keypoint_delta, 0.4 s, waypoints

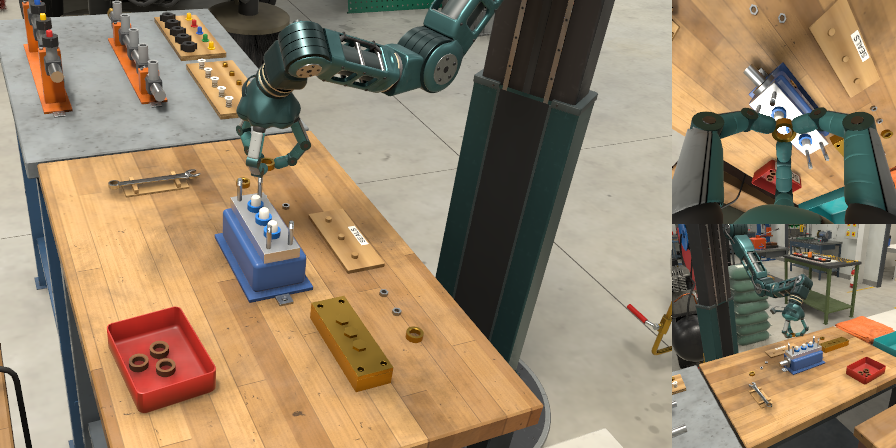R -57 653 1133, 0 100 1, 69 1 -73, 21, tips 0 -19 135, 16 9 135, -16 9 135. Base. Camera 807, 5 55 83, 100 -9 0

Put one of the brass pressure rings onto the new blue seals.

R502524449507500483493500513t500505497i492494494m507496495 B500500501
